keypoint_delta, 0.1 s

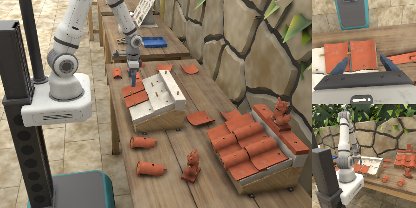R -98 728 1411, -5 100 0, -22 -1 98, 99. Base. Camera 880, 2 53 85, 100 -4 0

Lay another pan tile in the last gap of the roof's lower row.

R499473500500500499500500499 B500500500
